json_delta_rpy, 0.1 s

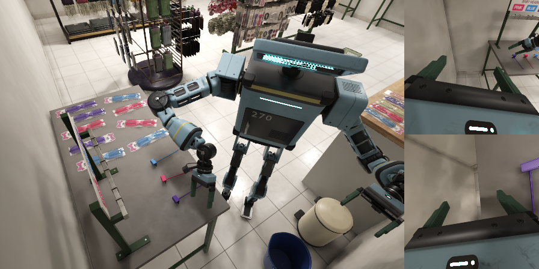R 497 -203 135, 65 14 -75, -43 -74 -51, 110. L 461 326 328, 69 -67 -28, -72 -67 -17, 110. Base. Camera 896 -108 996, -65 -18 -74, -33 94 5

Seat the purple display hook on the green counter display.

{"right": {"position": {"x": -9.1, "y": -13.1, "z": -10.9}, "rotation": {"roll": -3.7, "pitch": 3.0, "yaw": -0.1}}}
